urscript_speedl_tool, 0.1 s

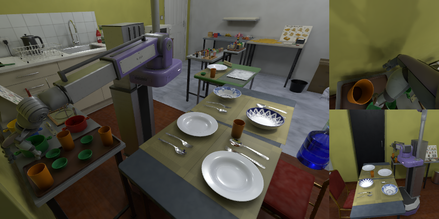R -544 468 424, 0 100 0, -100 0 -8, 77, tips 15 2 122, 24 94 122, 6 94 123, -8 31 79, -18 32 70. Base. Camera 609, -1 53 85, 100 3 0

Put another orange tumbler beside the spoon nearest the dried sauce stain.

speedl(in_tool([0.057, -0.113, 0.001, 0.00, 0.00, 0.00]), a=5)
rq_move(43)
set_thumb([0.000, 0.000, 0.000])
set_index([0.000, 0.000, 0.000])
set_middle([0.000, 0.000, 0.000])
set_ring([0.000, 0.000, 0.000])
set_little([0.000, 0.000, 0.000])
set_base([0.000, 0.000, 0.00])
